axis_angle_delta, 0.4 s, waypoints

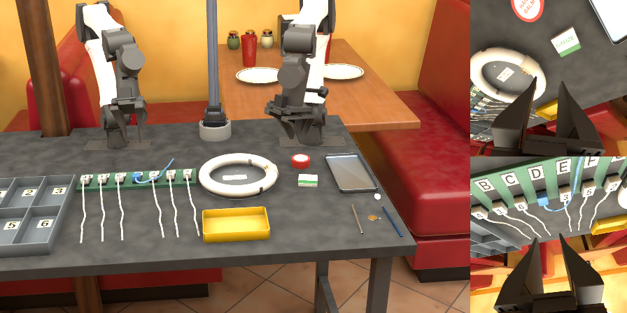R 290 -195 128, 58 9 -81, -11 99 3, 32. L 295 232 126, 15 -17 -97, 77 63 1, 34. Camera 1596 113 730, -89 -3 -45, -2 100 -3

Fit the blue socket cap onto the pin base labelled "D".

right position: -0.3 -0.1 -0.1; rotation: -0.47 0.88 -0.09 0.7
left position: 0.0 0.0 0.0; rotation: 0.67 -0.67 0.31 0.1; gripper: 3.4
